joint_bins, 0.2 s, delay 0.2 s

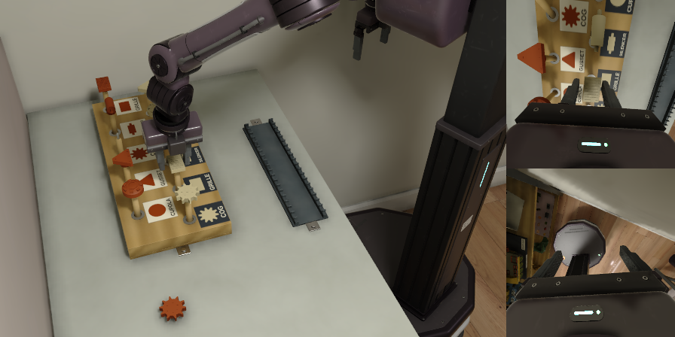R joints -27 11 -21 132 -1 -102 25, 278 -131 868, 0 0 -100, 0 -100 0, 110. L joints 45 115 -85 104 -40 14 59, 257 575 914, 18 -8 -98, -44 -90 -1, 42. Torso joints 790. Base. Camera -527 1123 1788, 51 -51 -69, -70 -71 0

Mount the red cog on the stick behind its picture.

128 128 128 128 128 128 129 255 129 141 122 126 132 138 125 157 128 128 128 128
